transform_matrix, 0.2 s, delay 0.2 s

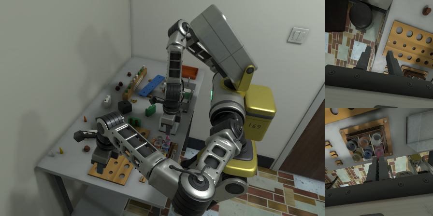R 260 96 122, 0 0 -100, -7 -100 0, 3. L 438 360 171, 21 0 -98, 0 -100 0, 37. Base. Camera 179 792 833, 13 -76 -64, -97 -22 6
right matrix: 0.998 -0.068 -0.001 0.260 -0.068 -0.998 0.002 0.096 -0.001 -0.002 -1.000 0.122; gripper: 0.003
left matrix: 0.978 0.004 0.207 0.438 0.003 -1.000 0.003 0.360 0.207 -0.002 -0.978 0.171; gripper: 0.037
base: 0.000 0.000 0.000

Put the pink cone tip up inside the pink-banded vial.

right matrix: 0.998 -0.068 0.006 0.260 -0.068 -0.997 0.038 0.094 0.003 -0.039 -0.999 0.112; gripper: 0.005
left matrix: 0.978 0.004 0.207 0.438 0.004 -1.000 0.003 0.360 0.207 -0.002 -0.978 0.171
